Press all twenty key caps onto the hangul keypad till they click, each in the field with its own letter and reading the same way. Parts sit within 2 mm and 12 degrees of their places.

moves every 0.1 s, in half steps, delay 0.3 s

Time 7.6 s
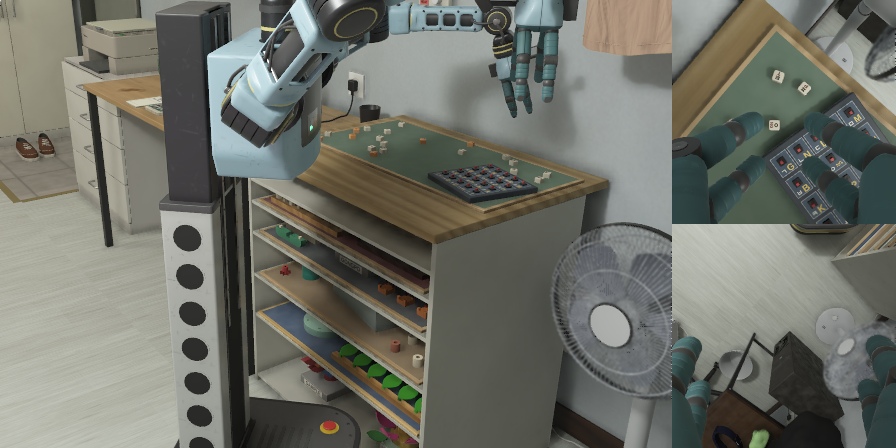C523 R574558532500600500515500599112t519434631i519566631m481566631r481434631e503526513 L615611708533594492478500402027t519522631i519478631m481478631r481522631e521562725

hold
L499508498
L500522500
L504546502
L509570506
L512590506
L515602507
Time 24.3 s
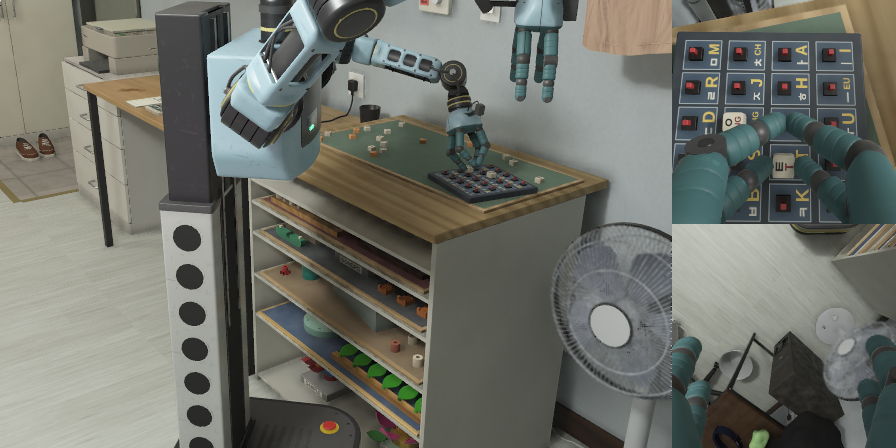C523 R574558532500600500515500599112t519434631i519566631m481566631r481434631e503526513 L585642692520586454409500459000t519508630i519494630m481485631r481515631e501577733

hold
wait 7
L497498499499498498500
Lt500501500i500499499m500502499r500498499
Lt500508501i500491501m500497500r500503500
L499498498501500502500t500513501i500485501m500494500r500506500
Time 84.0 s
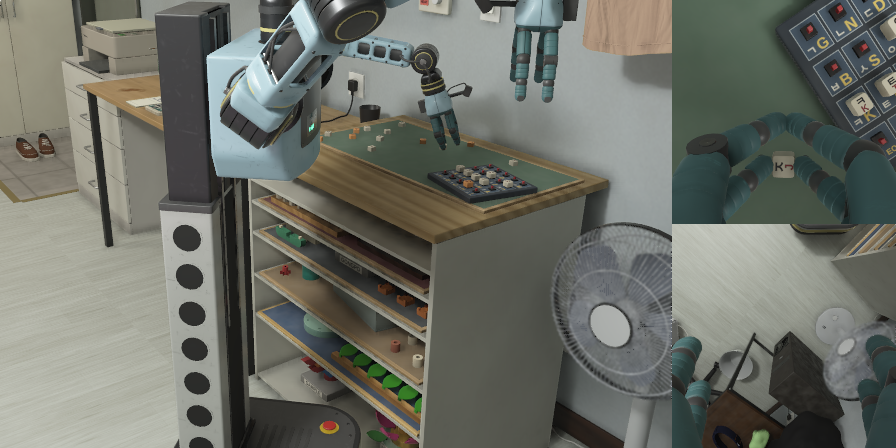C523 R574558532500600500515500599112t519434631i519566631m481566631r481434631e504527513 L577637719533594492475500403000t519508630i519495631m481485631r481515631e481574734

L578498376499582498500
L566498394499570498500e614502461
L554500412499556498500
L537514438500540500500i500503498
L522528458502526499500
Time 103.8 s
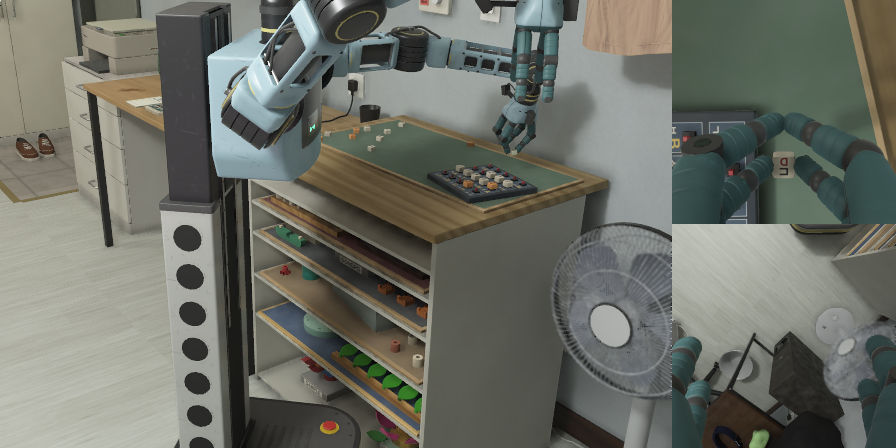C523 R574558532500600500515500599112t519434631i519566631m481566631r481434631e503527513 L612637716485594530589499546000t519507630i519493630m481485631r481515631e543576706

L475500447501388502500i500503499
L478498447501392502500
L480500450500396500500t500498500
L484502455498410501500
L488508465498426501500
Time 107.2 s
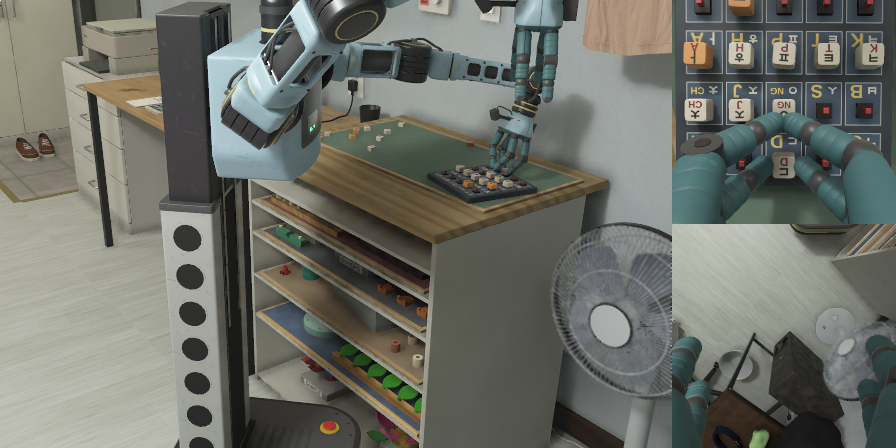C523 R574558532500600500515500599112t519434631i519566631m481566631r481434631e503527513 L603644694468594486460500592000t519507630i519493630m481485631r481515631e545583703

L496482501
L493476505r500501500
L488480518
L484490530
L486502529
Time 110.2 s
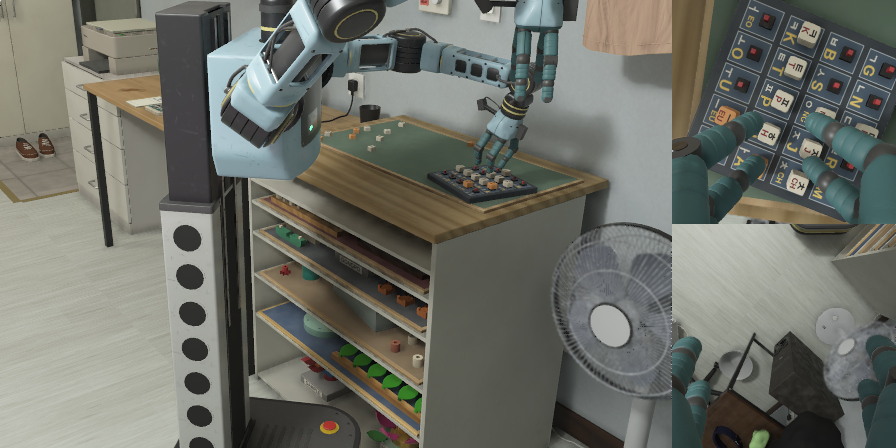C523 R574558532500600500515500599112t519434631i519566631m481566631r481434631e503526513 L593637680478594526575499566028t519522631i519478631m481478631r481522631e542578708

L495532489500516500500
L498532497
L499526498503502501500
L497518499
L499510498503500501500
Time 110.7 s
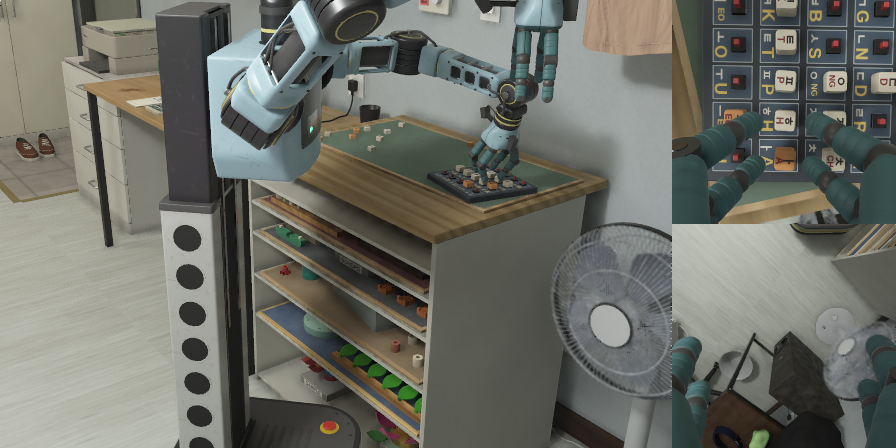C523 R574558532500600500515500599112t519434631i519566631m481566631r481434631e503527513 L592642674486594531591500541028t519522631i519478631m481478631r481522631e542578707

hold
hold
hold
L498498501497500499500t500495500i500505500m500506500r500495500
L498500504496500498500
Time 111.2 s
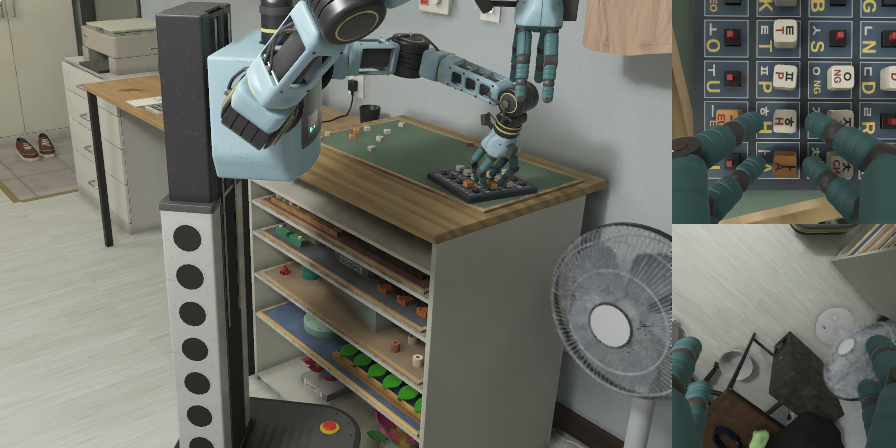C523 R574558532500600500515500599112t519434631i519566631m481566631r481434631e503527513 L592645674486593533592500540028t519522631i519478631m481478631r481522631e543580706

Lt500495500i500505500r500495500
Lt500495500i500505500m500506500r500495500
Lt500495500i500505500m500506500r500495500
Lt500495500i500505500m500506500r500495500
Lt500495500i500505500m500500499r500500499
Lt500495500i500505500m500500499r500500499
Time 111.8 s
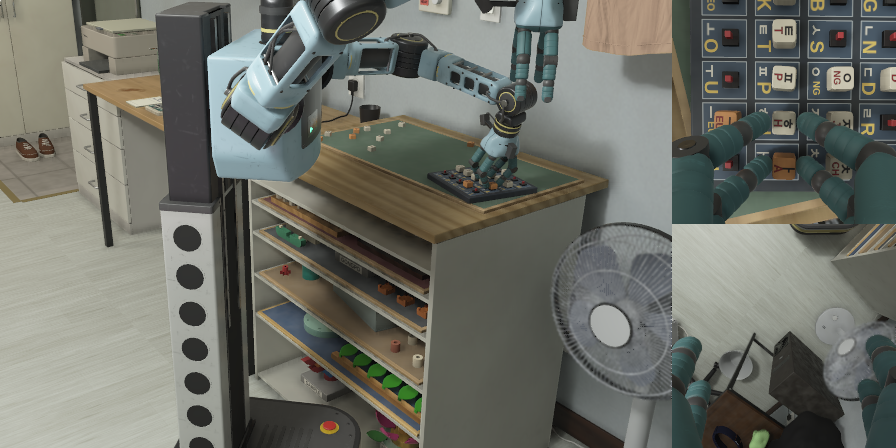C523 R574558532500600500515500599112t519434631i519566631m481566631r481434631e503527513 L592645675487594531592500540016t519516631i519484631m481484632r481516631e542580707

Lt500495500i500505500
Lt500495500i500505500
L499496498t500495500i500505500
L497494499t500497498i500504498m500505498r500496499
L497492499t500494497i500508496m500510496r500492497
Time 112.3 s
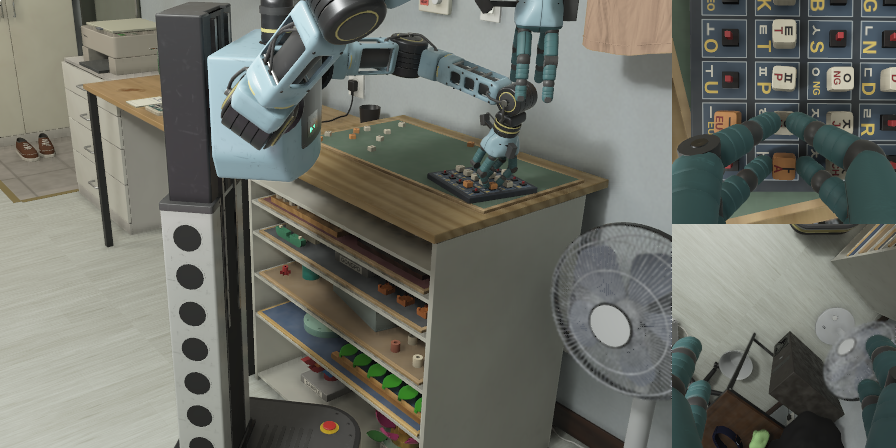C523 R574558532500600500515500599112t519434631i519566631m481566631r481434631e503527513 L592645675487594531592500540001t519508631i519491631m481484632r481517631e542580707

L497490499t500494497i500509496m500512496r500489497
Lt500493497i500510495m500513495r500489496
Lt500493497i500511495m500514495r500488496
Lt500492496i500512494m500515494r500487495
Lt500491496i500513494m500516494r500485494
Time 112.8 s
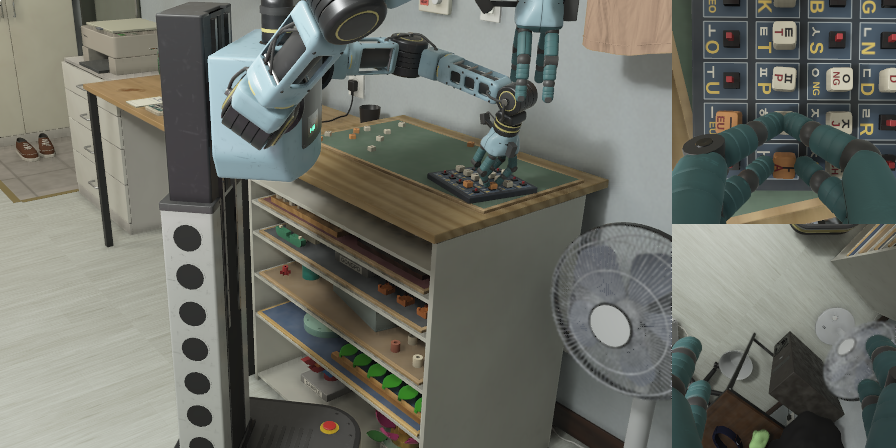C523 R574558532500600500515500599112t519434631i519566631m481566631r481434631e503527513 L592645675486594532592500540000t519506631i519494630m481485631r481515631e542580707

Lt500493497i500510496m500513495r500489496
Lt500498499i500504498m500507497r500494498
Lt500503500i500499499m500504498r500497499
Lt500512500i500490500m500497499r500502499
Lt500516501i500484501m500493500r500506500
Lt500514501i500485501m500493500r500506500
hold
Lt500503500i500496500
hold
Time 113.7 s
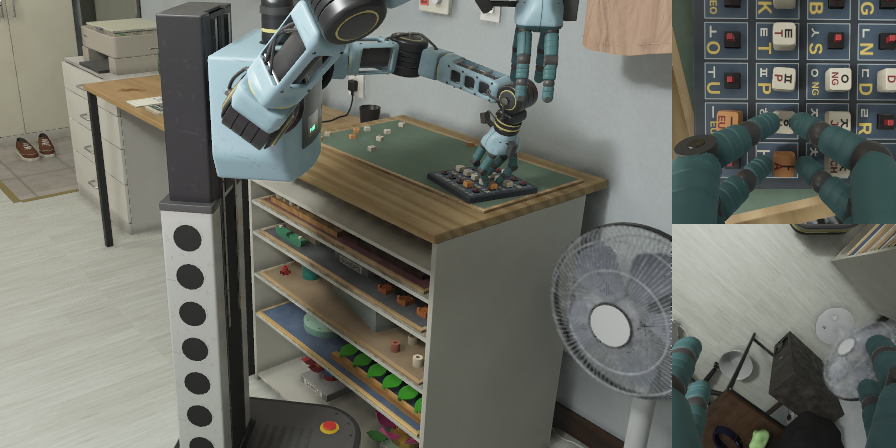C523 R574558532500600500515500599112t519434631i519566631m481566631r481434631e503527513 L592644675487594532592500540012t519515631i519487631m481483631r481517631e542579707

hold
L497496499t500499500i500501500
L498494501
L498486501
L498480501
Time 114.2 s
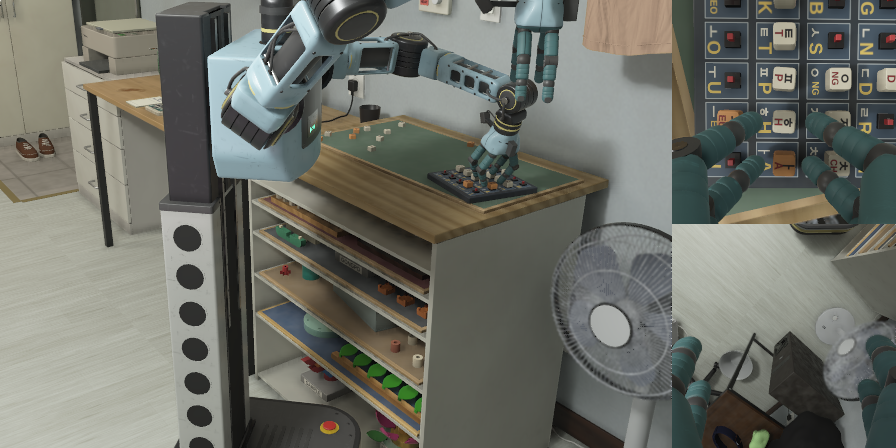C523 R574558532500600500515500599112t519434631i519566631m481566631r481434631e503527513 L592644675487594531592500540029t519523631i519477631m481478632r481522631e542579707

L497482499
hold
hold
hold
L488484518500498500500
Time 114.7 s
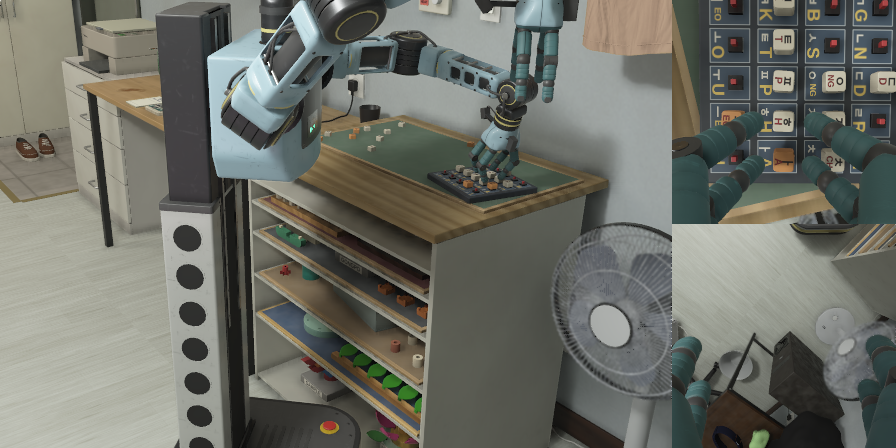C523 R574558532500600500515500599112t519434631i519566631m481566631r481434631e503527513 L592641675487594531592500540027t519522631i519478631m481478632r481522631e542578707

L475472541500494500500
L457474576500492500500
L444486602500488500500
L431494622501486502500
L425498634501484502500
L422498641501484502500
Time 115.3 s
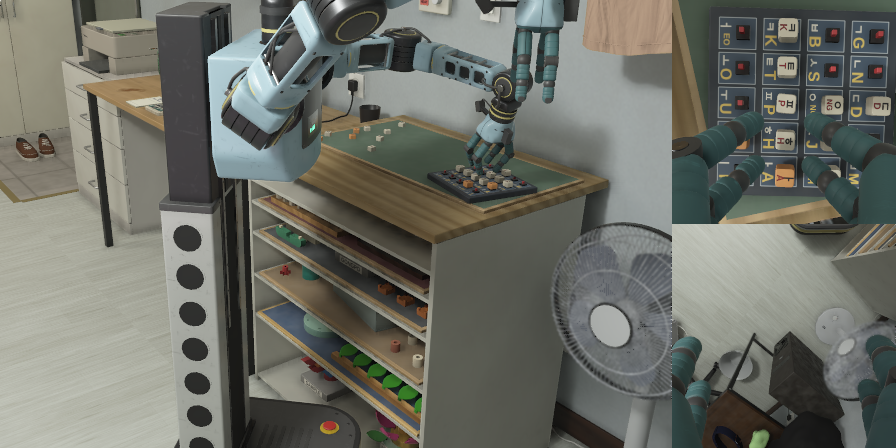C523 R574558532500600500515500599112t519434631i519566631m481566631r481434631e503527513 L589638681486594531590499543027t519522631i519478631m481478632r481522631e538577713

L421498642501484502500
L419498643501484502500
L419500643501482502500
L421500642503482501500
L421498642503484501500
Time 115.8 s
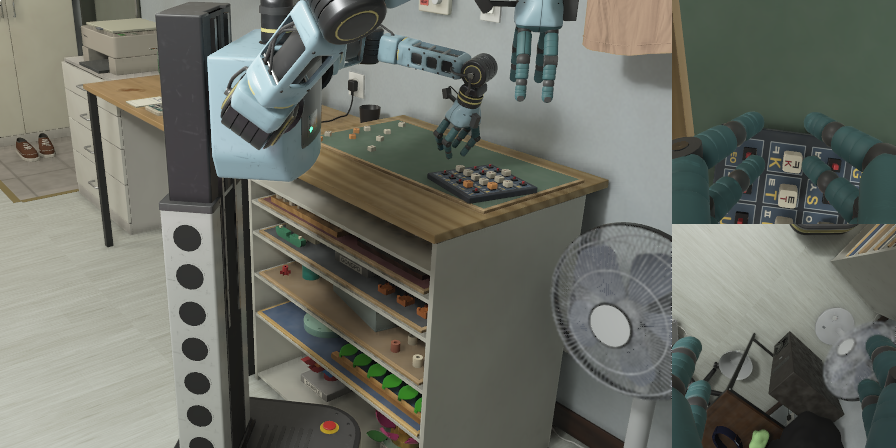C523 R574558532500600500515500599112t519434631i519566631m481566631r481434631e503527513 L573637710483594529585500552027t519522631i519478631m481478632r481522631e515576729

L421498642503484501500
L421498642502484503500
L421498642502484503500e438498501
Re501494502 L422498641503484501500e448502499
L423500635503484501500
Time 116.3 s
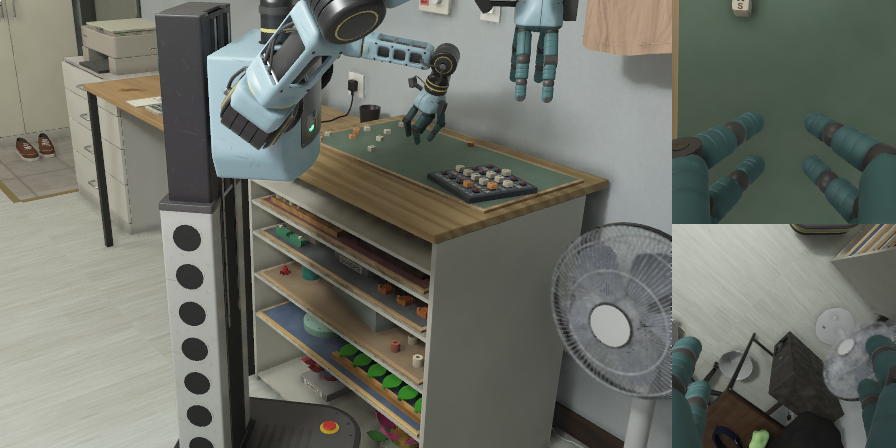C523 R574558532500600500515500599112t519434631i519566631m481566631r481434631e504527513 L556637741479594527578500563027t519522631i519478631m481478632r481522631e492575734

L426506629503484501500
L436518612503486501500
L449530591503490501500
L463538567503494501500
L476542543503496501500
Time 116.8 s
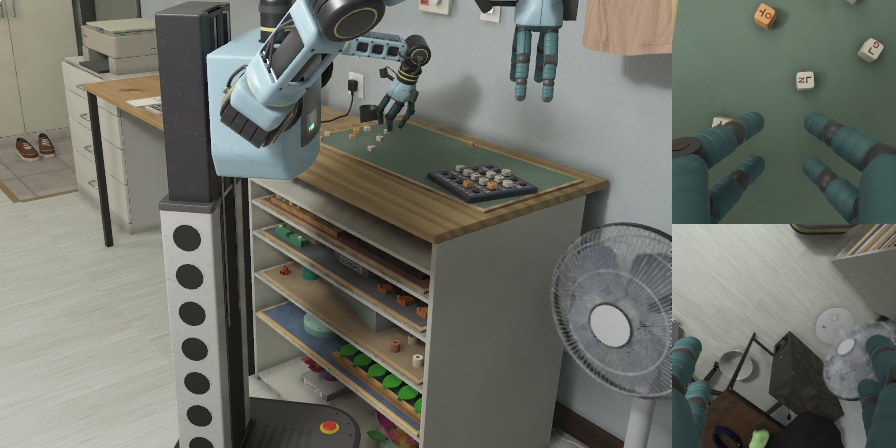C523 R574558532500600500515500599112t519434631i519566631m481566631r481434631e503526513 L539638771474594524569501572027t519522631i519478631m481478632r481522631e481574734

L487538523
L494532509
L498524501
L499516498
hold
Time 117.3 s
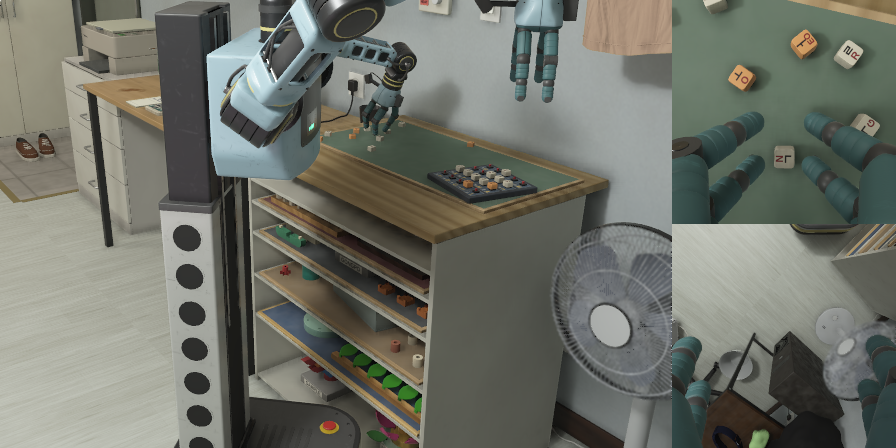C523 R574558532500600500515500599112t519434631i519566631m481566631r481434631e503526513 L531646786472593523565501576027t519522631i519478631m481478632r481522631e483574734

hold
hold
L499498498499500498500t500494500i500505500m500506500r500495500
L499498496498500497500
Lt500494500i500505500m500506500r500495500
Lt500494500i500505500m500506500r500495500
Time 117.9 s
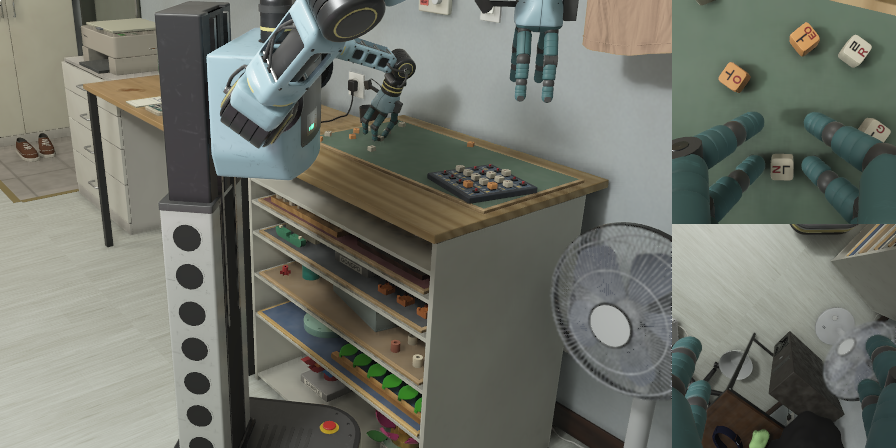C523 R574558532500600500515500599112t519434631i519566631m481566631r481434631e503526513 L531650786473593523565500576027t519522631i519478631m481478631r481522631e484574734

Lt500494500i500505500m500506500r500495500
Lt500494500i500505500m500506500r500495500
Lt500494500i500505500m500501499r500500499
Lt500494500i500505500m500501499
L500488500t500495500i500505500r500500499e496504498
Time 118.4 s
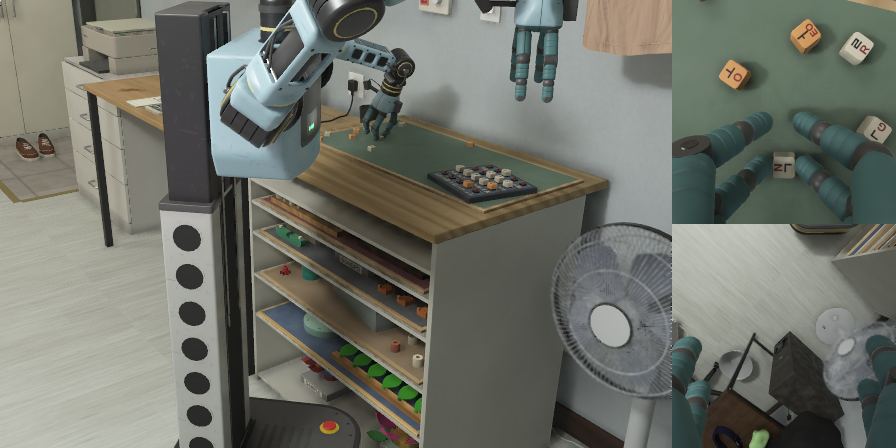C523 R574558532500600500515500599112t519434631i519566631m481566631r481434631e503526513 L531649786474594522565500576011t519513631i519485631m481484632r481516631e483574734

L501474497i500505500e492502498
L510456483500502500500i500505500r500499500e490502500
L527446465500506500500t500493496i500510495m500512495r500489496
L548444440500510500500t500489494i500515492m500517493r500484494
L570452418500514500500t500496498i500504497m500506498r500495498
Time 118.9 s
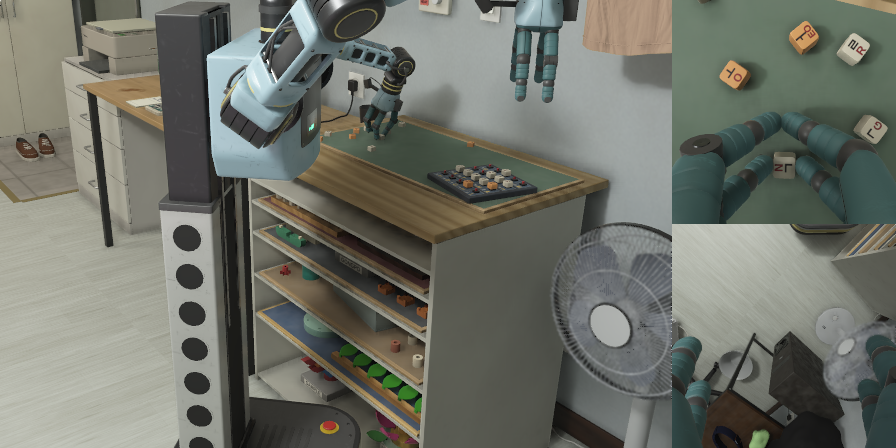C523 R574558532500600500515500599112t519434631i519566631m481566631r481434631e503526513 L531648786474594522565500576000t519505632i519491632m481484632r481517631e483575734

L586468402500516500500r500496499
L593484392500516500500t500498499i500503498
L597494387500518500500
L598498384499518498500
L599498383499518498500
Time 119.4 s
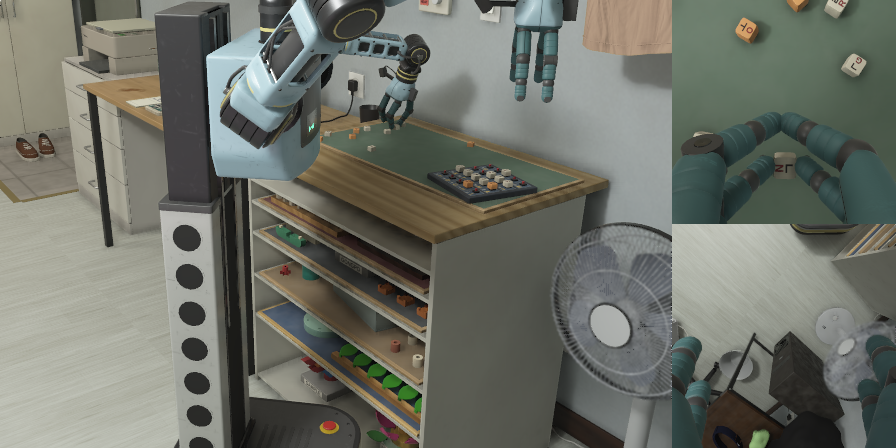C523 R574558532500600500515500599112t519434631i519566631m481566631r481434631e503526514 L543638773476594525571500570000t519504631i519492631m481486631r481516631e484574734

L599500383497518499500t500498499
L599500386498518501500
L599498386500518500500
L598498384499518498500e603504463
L598498384499518498500e602500454
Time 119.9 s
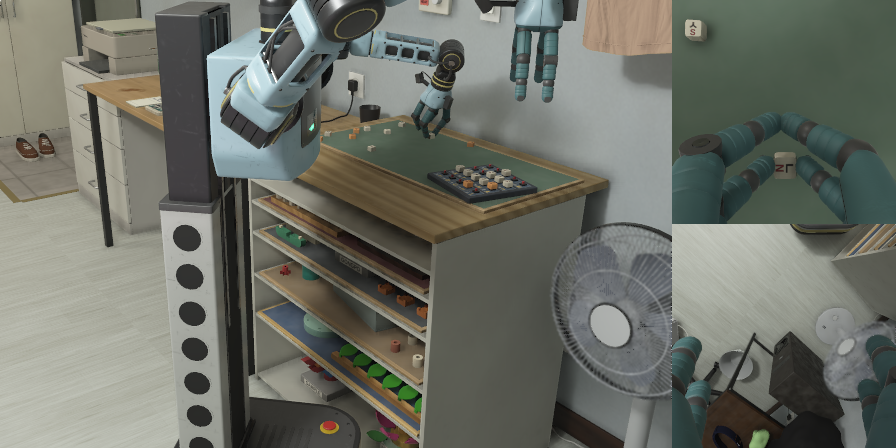C523 R574558532500600500515500599112t519434631i519566631m481566631r481434631e503526514 L565637748479594528580500560000t519504631i519491631m481486631r481516631e500575733

L595498388499518498500e602498444
L590496394499518498500t500498499
L576498409499516498500
L563500425501512497500
L543514446501508497500
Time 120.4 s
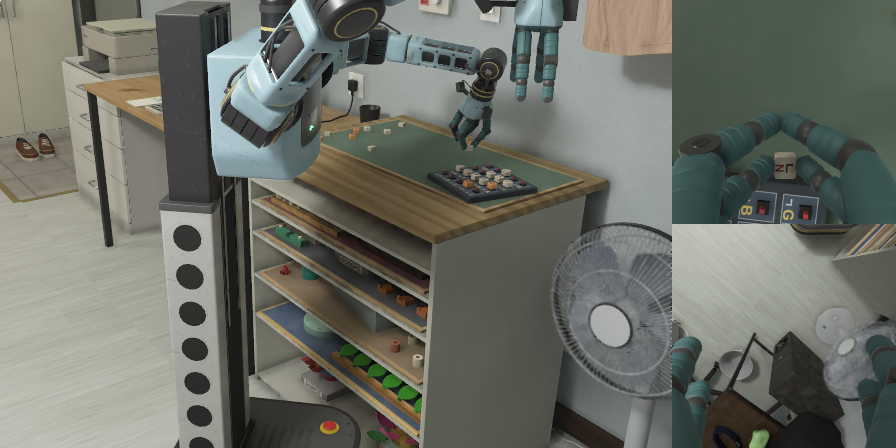C523 R574558532500600500515500599112t519434631i519566631m481566631r481434631e503526513 L588637723483594530587500549000t519504631i519491631m481486631r481516631e523576725

L528526464502506499500i500503498
L514524481
hold
L499502498499500498500
hold
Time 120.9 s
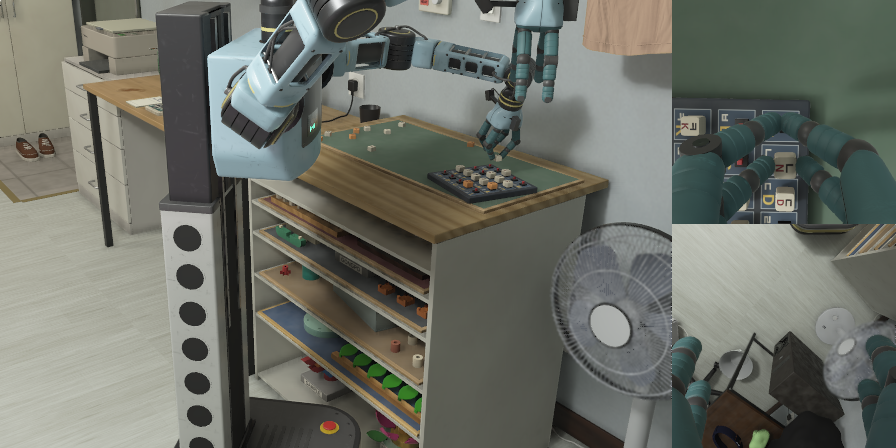C523 R574558532500600500515500599112t519434631i519566631m481566631r481434631e503526513 L601639708486594531591500541000t519504631i519492631m481486631r481516631e536577714

hold
L497504499500502500500
L496510501
L496514501500502500500
L496514501
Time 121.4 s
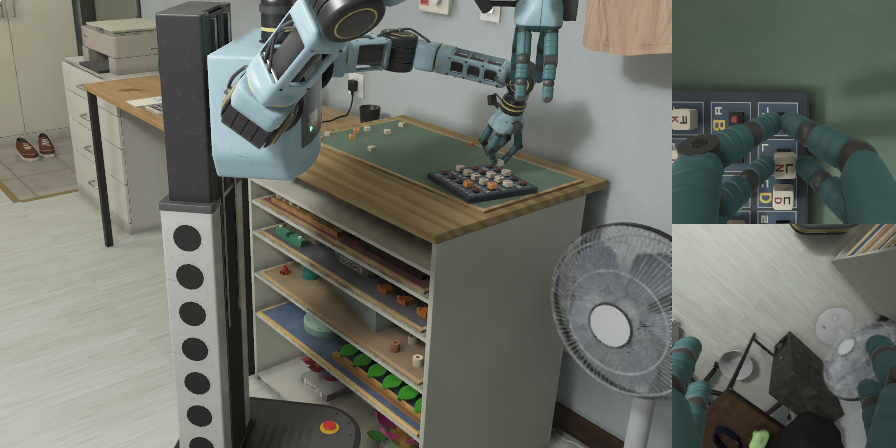C523 R574558532500600500515500599112t519434631i519566631m481566631r481434631e503526513 L602641707486594531591500540000t519504631i519491630m481486631r481516631e537578713

L497510499
hold
hold
hold
L496498498503500501500t500499499
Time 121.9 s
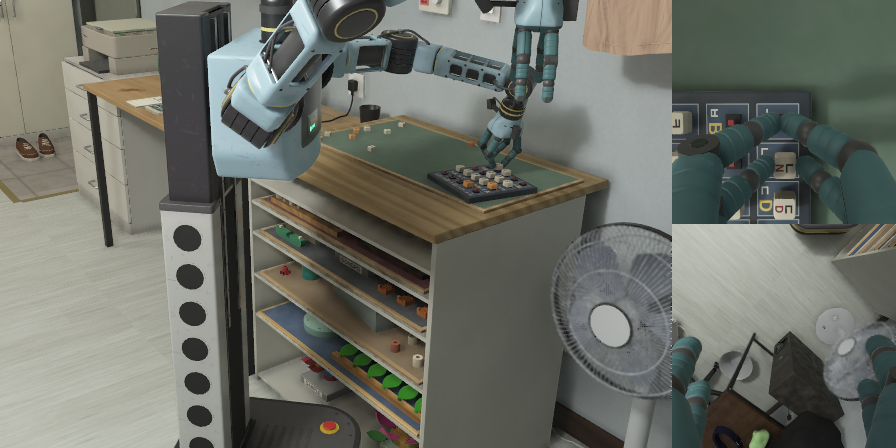C523 R574558532500600500515500599112t519434631i519566631m481566631r481434631e503526513 L602644707486594531592500539000t519504631i519491630m481486631r481516631e537579713

Lt500504500i500499500m500502499r500498499
Lt500512501i500491501m500496500r500502500
L497498499499500498500t500517501i500486501m500492500r500505500
L497496499t500515501m500492500r500505500
L497492499497500499500
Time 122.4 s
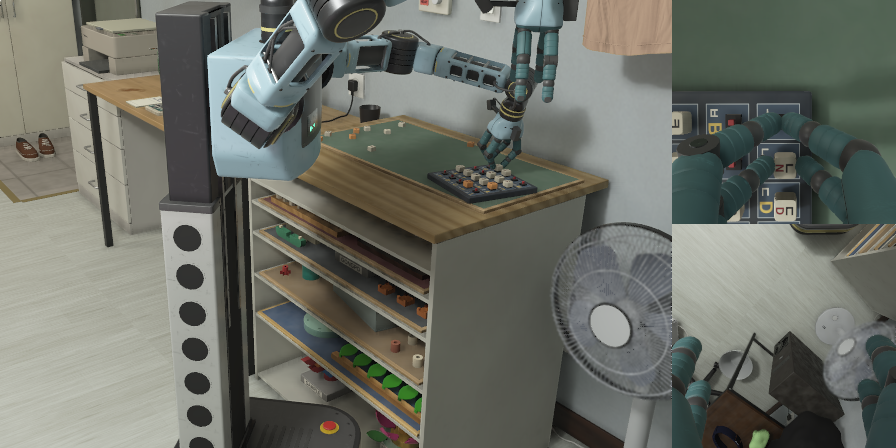C523 R574558532500600500515500599112t519434631i519566631m481566631r481434631e503526513 L602644707486594532592500539000t519506630i519491630m481486631r481517631e537579713

L497482499t500503500m500498500
L493476497i500499500
L480478492
L469488487
L472502488
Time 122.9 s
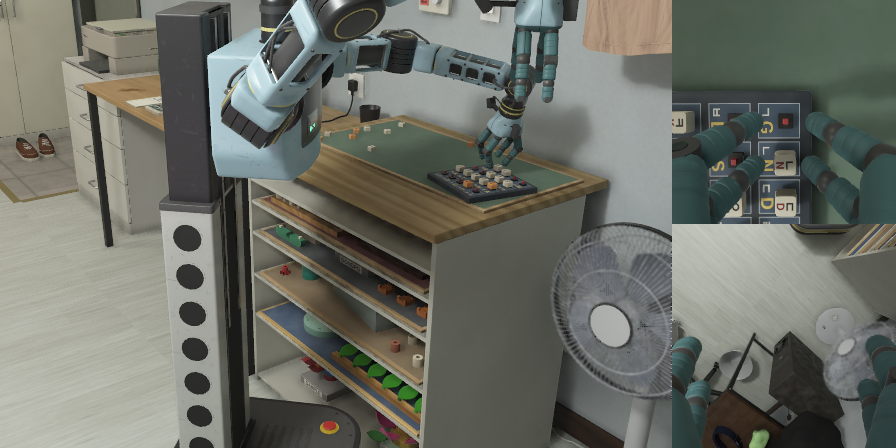C523 R574558532500600500515500599112t519434631i519566631m481566631r481434631e503526513 L602643707487594531592500539029t519523632i519478631m481478631r481522631e537579713

L480512492
L492520496
L496524498
L497522499
hold
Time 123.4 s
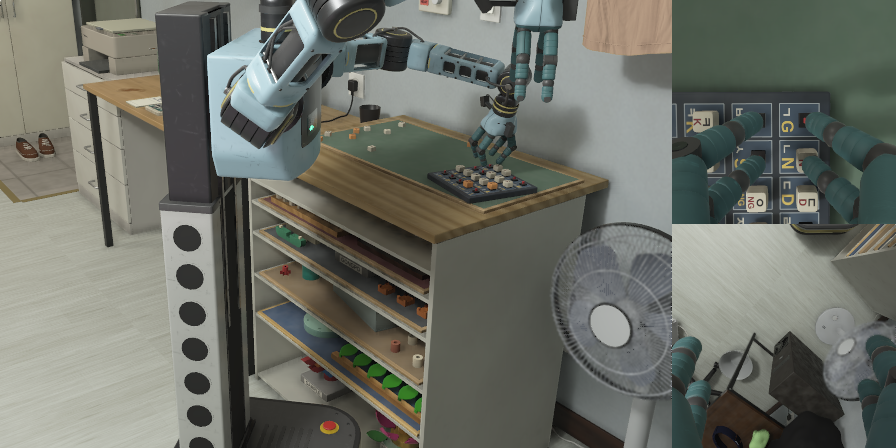C523 R574558532500600500515500599112t519434631i519566631m481566631r481434631e503526513 L597642705487594531592500539029t519523631i519477631m481478631r481522631e534578716

hold
Lr500499502
hold
L496514501r500500503
L496502501
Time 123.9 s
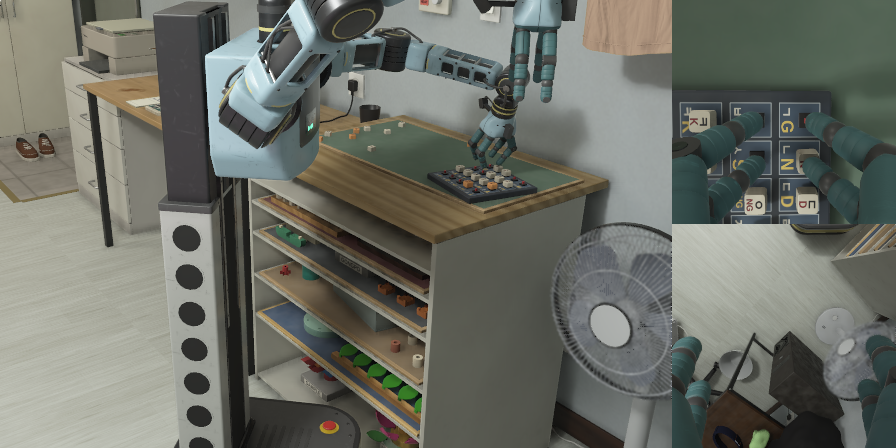C523 R574558532500600500515500599112t519434631i519566631m481566631r481434631e503526513 L597643705489594531592498540029t519523631i519477631m481478631r481522629e534579716

L494486502
L484472516501504504500
L471462535501506504500
L449468560501508502500r500500499
L430482582501510502500
L418494600500512500500
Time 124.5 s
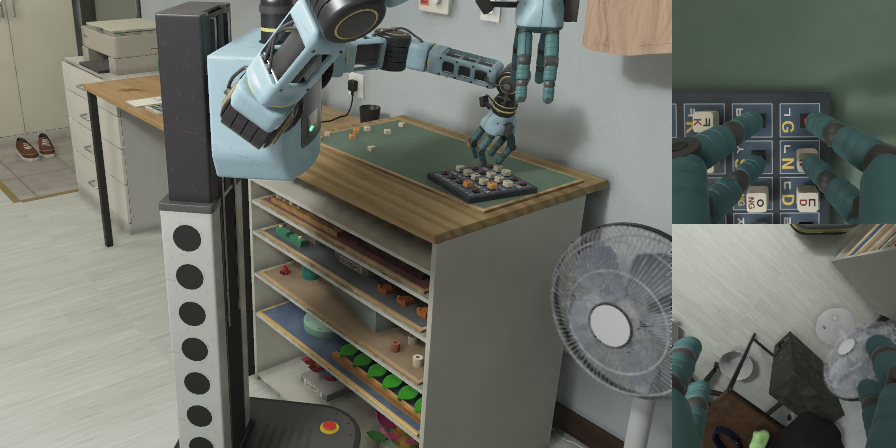C523 R575558532500600500515500599112t519434631i519566631m481566631r481434631e503526513 L597641706487594531592499539029t519523631i519477631m481478631r481522632e533578717

L413498611501514502500
L410500616501514502500
L407498615501514502500
L405498616501512502500
L407498615501512502500
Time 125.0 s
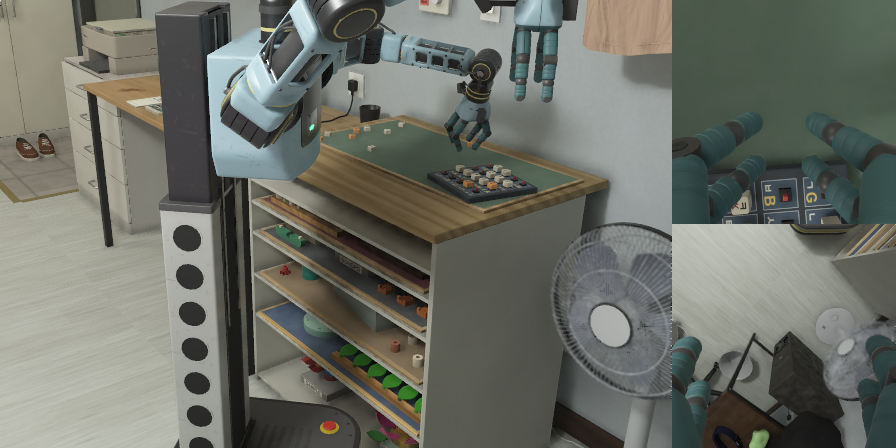C523 R574558532500600500515500599112t519434631i519566631m481566631r481434631e503526513 L583637724490594533595499532029t519523631i519477631m481478631r481522631e515576729

L407498615503514501500e396496511
L407498615502514499500e401500505
L407498615502514499500e407500499
L407498615501514502500e418498493
L407498615501514502500e427498489
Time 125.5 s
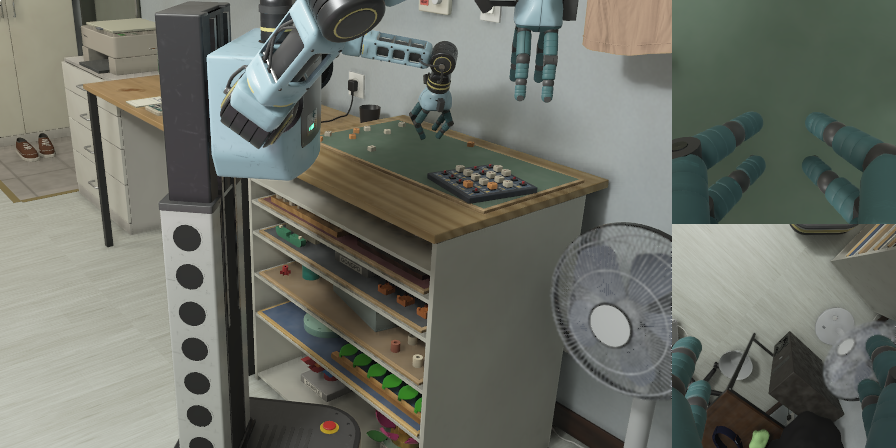C523 R574558532500600500515500599112t519434631i519566631m481566631r481434631e503526513 L562637750493594534598500521029t519523631i519477631m481478631r481522631e491574734

L407498615503514501500
L407498615502514499500
L407498615502514499500
L409502611503514501500e468504493
L414506605503512501500e482508495
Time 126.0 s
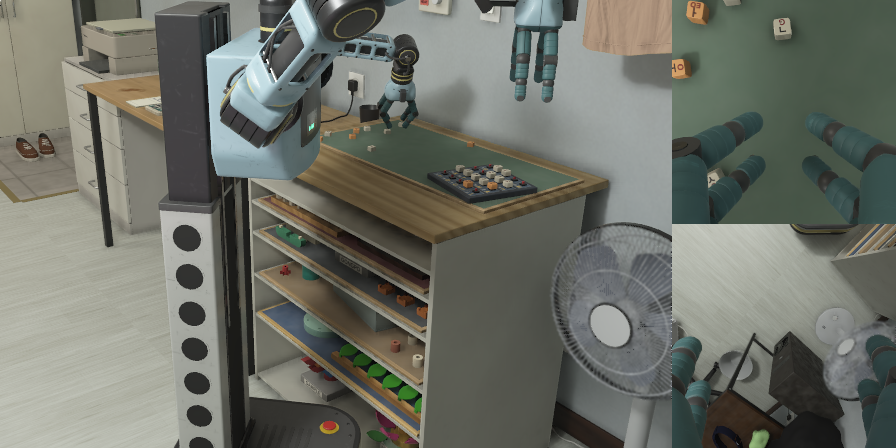C523 R574558532500600500515500599112t519434631i519566631m481566631r481434631e503526513 L542637776496594534599500511029t519523631i519477631m481478631r481522631e472574733

L427518591503510501500e496514498
L442530574503510501500
L457538551
L472540534502504499500
L485536517502502499500
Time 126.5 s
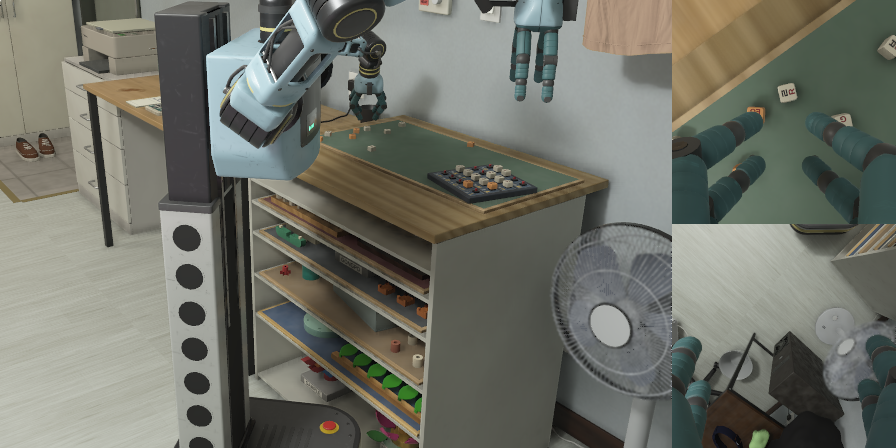C523 R574558532500600500515500599112t519434631i519566631m481566631r481434631e503526513 L523639800500594535600500501029t519523631i519477631m481478631r481522631e466575731

L493530507
L497522499
L501516497
hold
L499502498
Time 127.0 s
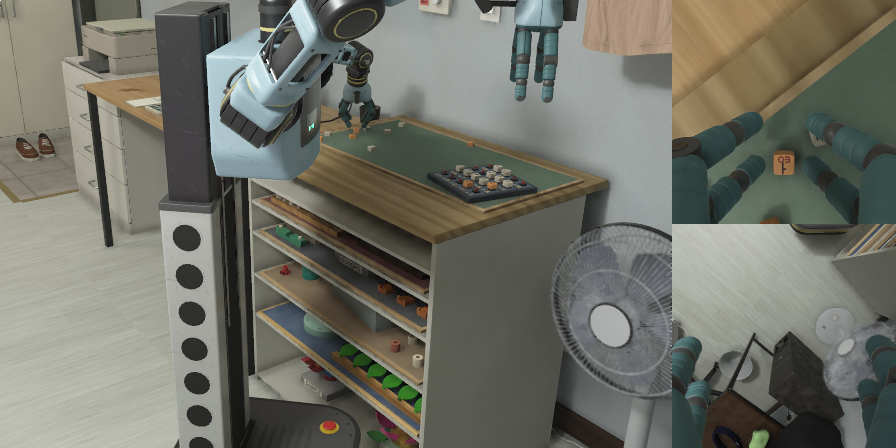C523 R574558532500600500515500599112t519434631i519566631m481566631r481434631e503526513 L517647808501593536600500497029t519523631i519477631m481478631r481522631e468577732

hold
hold
L498498497498500501500t500494500i500505500m500505500r500495500
L499498496497500499500
L499498496497500499500t500494500i500505500m500505500r500495500
Lt500494500i500505500m500505500r500495500
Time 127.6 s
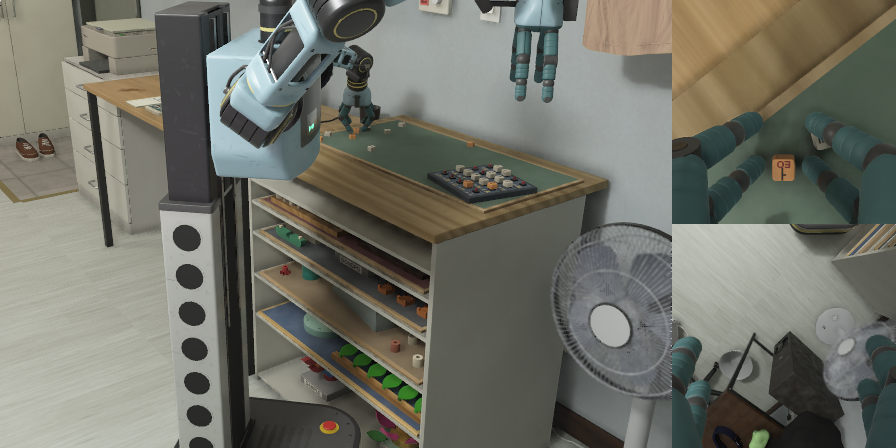C523 R574558532500600500515500599112t519434631i519566631m481566631r481434631e503526513 L517650807501593536600500497029t519523631i519478631m481478631r481522631e468578732

Lt500494500i500505500m500505500r500495500
Lt500494500i500505500m500505500r500495500
Lt500494500i500505500m500501500r500499500
Lt500494500i500505500
L497488499t500494499i500505500m500500499r500500499
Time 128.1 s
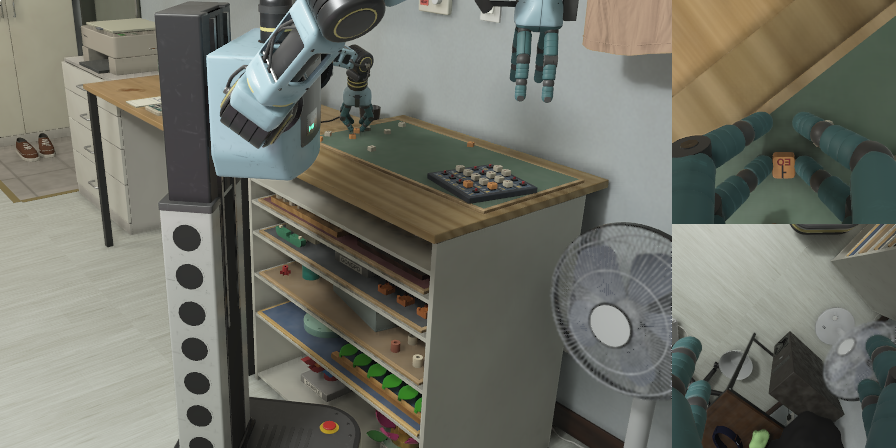C523 R574558532500600500515500599112t519434631i519566631m481566631r481434631e503526513 L517650807501594534600500497011t519513632i519485631m481484631r481516631e469578732

L498474497500498500500i500505500
L505456479500490500500t500498500i500505500
L515444458500478500500i500501500m500502500r500498500e486484497
L529444429500462500500t500492496i500511494m500513495r500487495e485484496
L539452405500448500500t500496498i500505497m500506498r500494498e495486496
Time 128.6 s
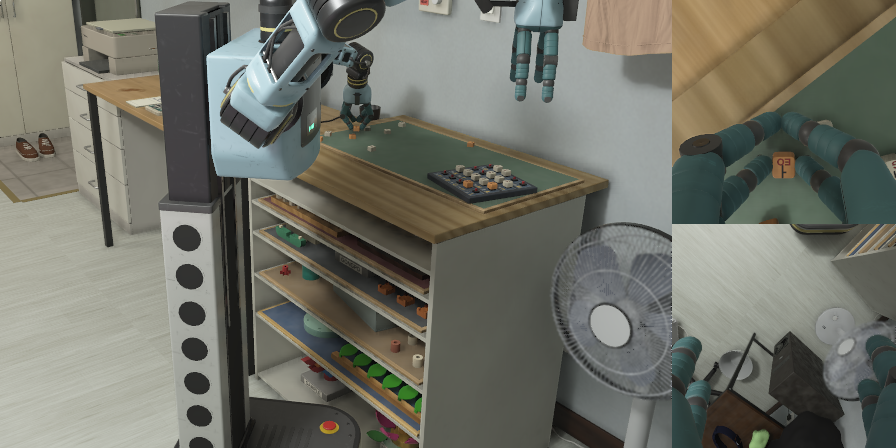C523 R574558532500600500515500599112t519434631i519566631m481566631r481434631e503526513 L517647807501594534600500498000t519505631i519491631m481484631r481516631e468577732

L548468382500438500500t500494497i500509496m500510497r500490497e507492503
L553484369498430501500t500498499i500504498m500505498r500495498
L556494362498426501500
L559498360498424501500
L559500360498424501500t500498499i500504498
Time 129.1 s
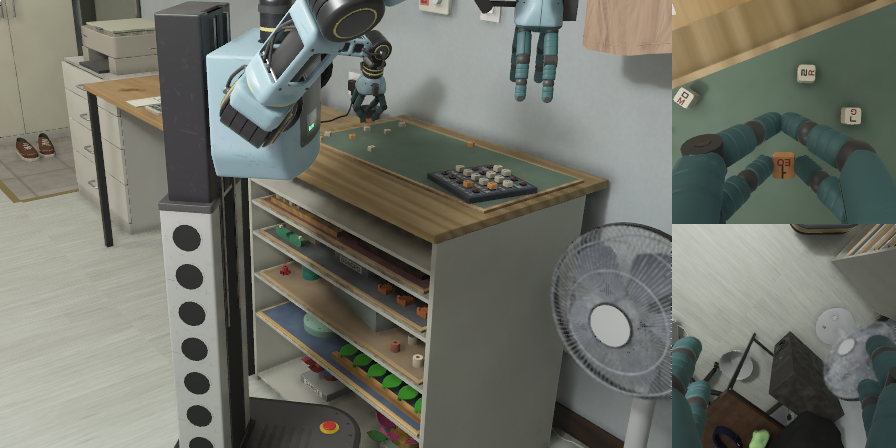C523 R574558532500600500515500599112t519434631i519566631m481566631r481434631e503526513 L525637788490594533595499531000t519504631i519492631m481485631r481515631e466574731

L559500357497426499500e568510514
L561500356497426499500e574512509
L560498354498424501500t500498499e579512506
L560498354498424501500e583508504
L561498356498424501500
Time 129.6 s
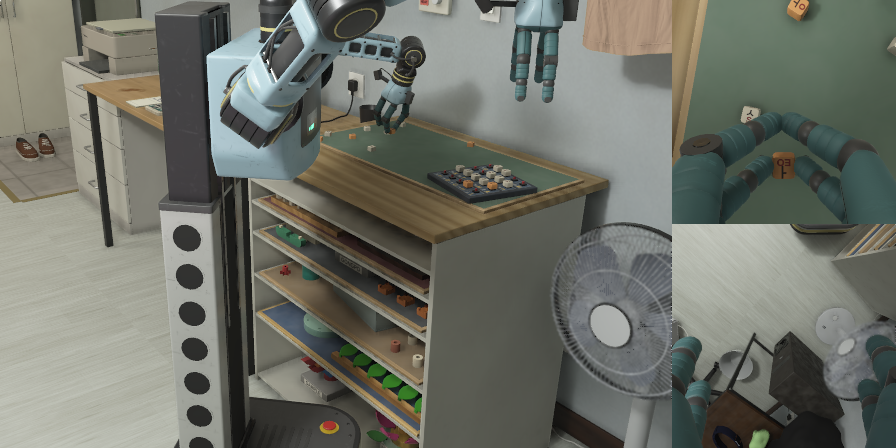C523 R574558532500600500515500599112t519434631i519566631m481566631r481434631e503526513 L538637758474594522564499577000t519505631i519492631m481485631r481515631e476574734

L563498355497426499500
L563498355497426499500i500503499
L562498358497426499500
L561498366498430501500
L553498383497440499500
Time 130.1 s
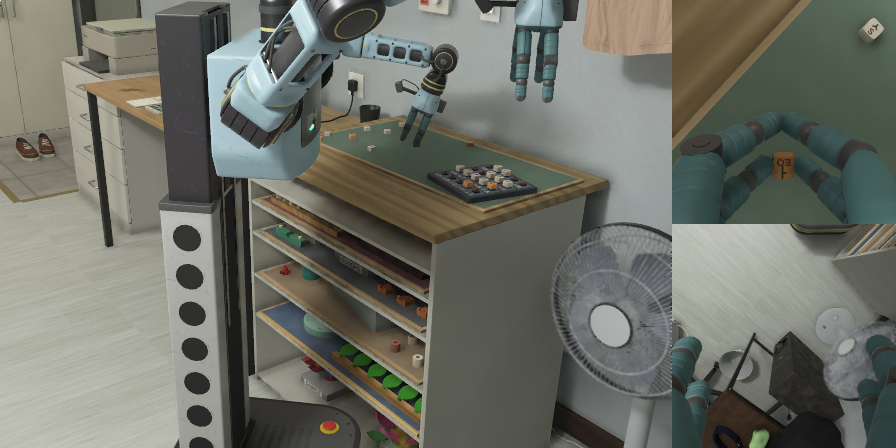C523 R574558532500600500515500599112t519434631i519566631m481566631r481434631e503526513 L552637727466594505513499599000t519505631i519492631m481485631r481515631e493575734

L544500405497450499500
L530514431499464498500
L519526453499476498500
L509526474499486498500
L504514488
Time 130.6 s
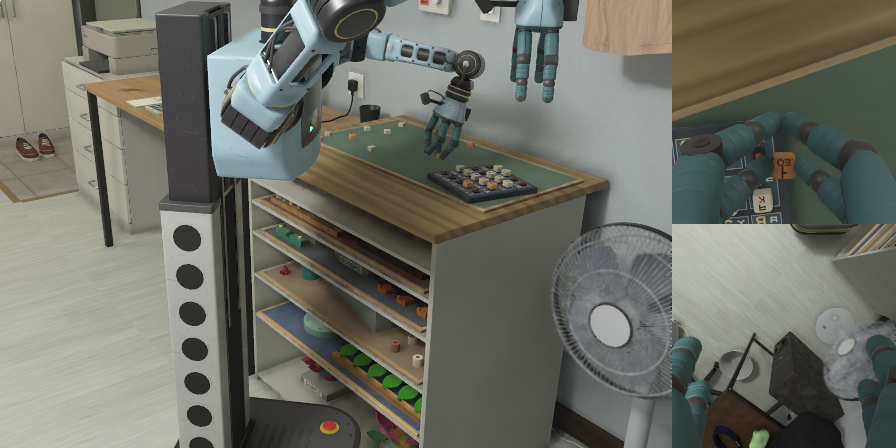C523 R574558532500600500515500599112t519434631i519566631m481566631r481434631e503526513 L564637701467594489467499595000t519505631i519492631m481485631r481515631e509576731

hold
hold
hold
L496504498
L494510499
L494514499
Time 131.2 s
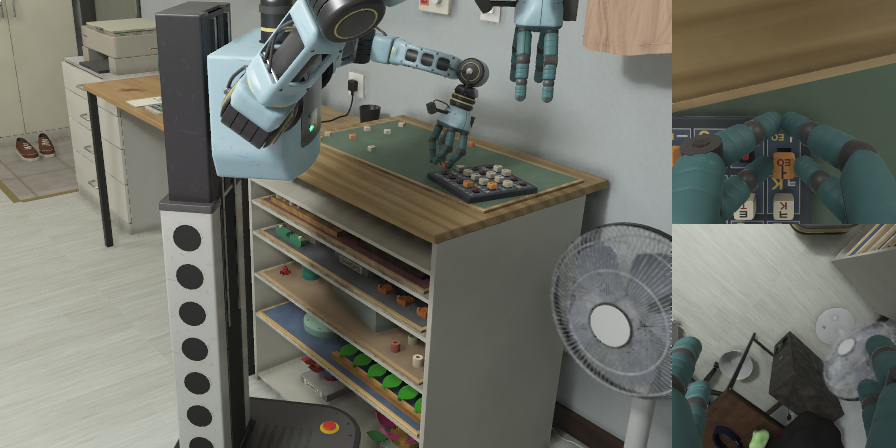C523 R574558532500600500515500599112t519434631i519566631m481566631r481434631e503526513 L566641696469594486460500591000t519505631i519492631m481485631r481515631e512576730

L496516498
hold
hold
hold
hold
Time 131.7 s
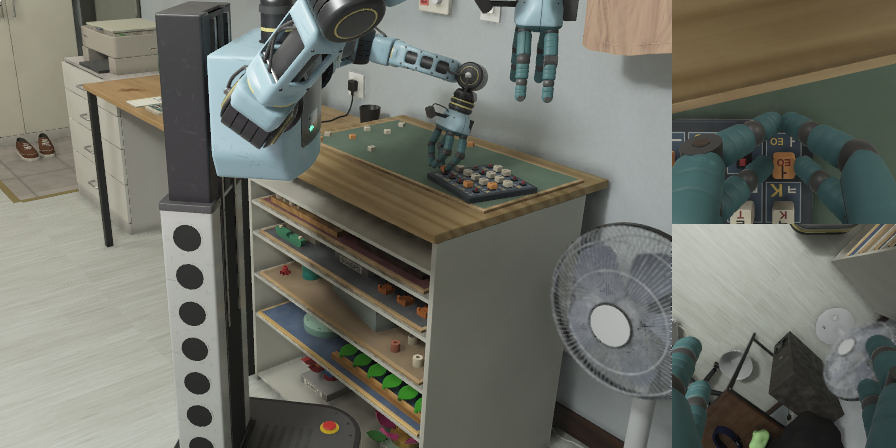C523 R574558532500600500515500599112t519434631i519566631m481566631r481434631e503526513 L566644696469594486460500591000t519505631i519492631m481485631r481515631e512577730

L497498499499500503500t500500499i500502499m500504499r500496499
Lt500508501i500495500m500500499r500500499
Lt500515500i500488500m500495500r500505500
L499498498501500497500t500516500i500486500m500493500r500507500
L499496498t500511500m500493500
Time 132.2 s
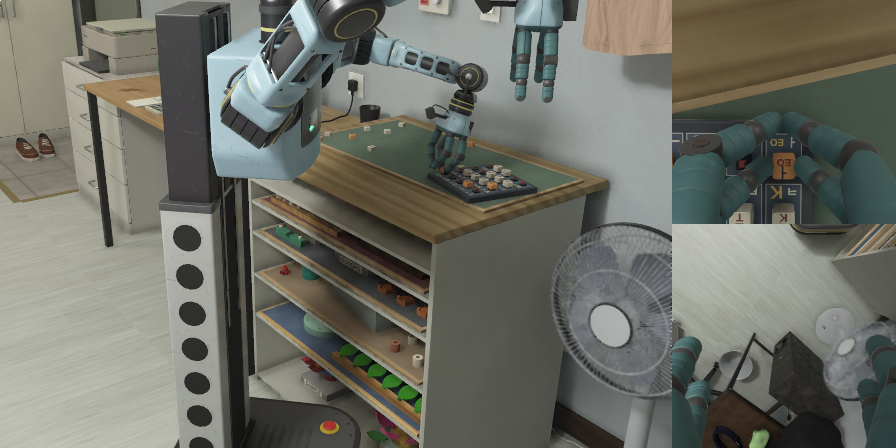C523 R574558532500600500515500599112t519434631i519566631m481566631r481434631e503526513 L566644696468594486460500591000t519505631i519492631m481485631r481515631e512577730

L497492499i500494500m500496500
L497484499i500498500
L496476505
L491478518
L485488532
